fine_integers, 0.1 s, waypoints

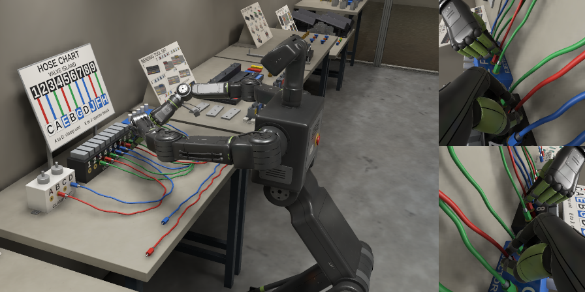R 669 -263 895, 56 3 -83, 0 100 4, 0, tips 15 36 124, 17 53 126, 6 43 71, -10 40 64, -21 39 57. L 670 -100 897, 56 -4 -83, 0 100 -4, 0, tips 16 -37 124, 17 -55 125, 6 -43 72, -10 -40 63, -21 -39 57. Base. Camera -298 1544 1804, 31 -85 -43, -93 -36 5
66900,-26323,89524,198,25433,477,0,1544,3559,12432,1744,5301,12575,620,4343,7114,-979,3992,6356,-2102,3942,5734,67015,-10048,89696,-209,25435,-554,0,1566,-3736,12449,1669,-5489,12542,620,-4333,7172,-980,-4009,6331,-2103,-3917,5683,0,0,0

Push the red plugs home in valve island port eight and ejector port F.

67434,-26449,89918,192,25432,478,0,1810,6052,11432,2044,2901,11375,621,4347,6739,-977,3997,5990,-2097,3997,5455,67520,-10169,89796,-237,25407,-558,0,1772,-6076,11449,2039,-3288,11537,620,-4333,6872,-980,-4009,6032,-2003,-4017,5483,50,-2,0
